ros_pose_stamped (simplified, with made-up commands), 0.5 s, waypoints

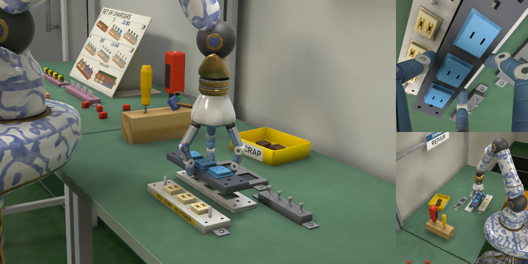R 271 -341 67, 0 1 -100, 91 -42 0, 68, tips 0 -46 147, 34 21 146, -35 21 146. Base. Camera -674 -937 467, 80 53 -28, 56 -83 3
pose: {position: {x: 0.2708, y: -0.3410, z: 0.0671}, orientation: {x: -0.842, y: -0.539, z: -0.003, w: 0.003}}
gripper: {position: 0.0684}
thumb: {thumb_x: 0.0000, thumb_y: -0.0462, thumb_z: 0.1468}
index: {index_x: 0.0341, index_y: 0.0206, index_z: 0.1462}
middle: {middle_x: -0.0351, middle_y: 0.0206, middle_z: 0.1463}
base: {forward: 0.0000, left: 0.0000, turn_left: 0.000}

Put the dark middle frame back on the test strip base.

pose: {position: {x: 0.2065, y: -0.3436, z: 0.0622}, orientation: {x: -0.842, y: -0.539, z: -0.002, w: 0.004}}
gripper: {position: 0.0537}
thumb: {thumb_x: 0.0000, thumb_y: -0.0319, thumb_z: 0.1445}
index: {index_x: 0.0310, index_y: 0.0110, index_z: 0.1444}
middle: {middle_x: -0.0308, middle_y: 0.0102, middle_z: 0.1443}
base: {forward: 0.0001, left: 0.0000, turn_left: 0.000}
